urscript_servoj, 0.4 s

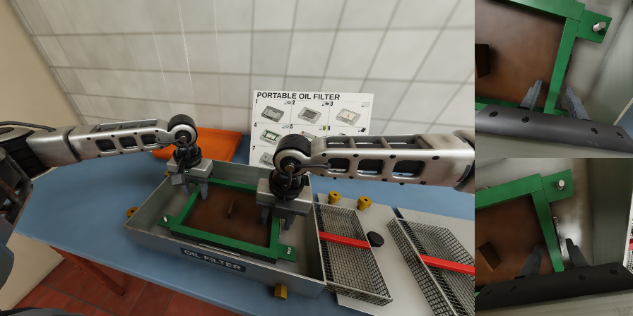R joints 98 13 -103 101 -85 77 -97, 378 12 35, 0 0 -100, 7 -100 0, 46. L joints 83 61 -86 115 -94 90 58, 396 256 36, 0 1 -100, -8 100 1, 46. Torso joints 415. Base. Head 19 36. Camera 123 28 404, 77 26 -58, 32 -95 0
servoj([1.7046, 0.2246, -1.7954, 1.7656, -1.4779, 1.3522, -1.6966]) # right
rq_move(148) # right
servoj([1.4412, 1.0725, -1.4989, 2.0052, -1.6466, 1.5646, 1.0077]) # left
rq_move(148) # left
set_torso([0.415])
set_base([0.000, 0.000, 0.0000])
set_head([0.3306, 0.6205])

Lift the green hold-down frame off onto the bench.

servoj([1.7049, 0.2249, -1.7954, 1.7681, -1.4784, 1.3518, -1.6948]) # right
rq_move(241) # right
servoj([1.4413, 1.0736, -1.4985, 2.0075, -1.6476, 1.5640, 1.0087]) # left
rq_move(241) # left
set_base([0.000, 0.000, 0.0001])
